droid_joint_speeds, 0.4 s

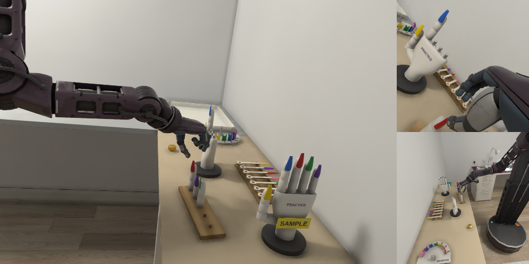R joints -37 11 67 94 51 -32 -17, 105 -604 132, 20 -28 -94, 56 -75 35, 31, tips 13 17 104, 20 61 105, 6 61 105, -8 34 55, -17 33 50. Torso joints 813. Base. Camera -592 -642 424, 94 5 -33, 9 -99 12

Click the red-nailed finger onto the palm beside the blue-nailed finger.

[-0.04, 0.07, -0.18, -0.28, 0.33, 0.28, -0.28, 0.60, 0.000, 0.000, 0.000, 0.000, 0.000, 0.000, 0.000, 0.000, 0.000, 0.000, 0.000, 0.000, 0.000, 0.000, 0.000, 0.000, 0.000, 0.000, 0.000]
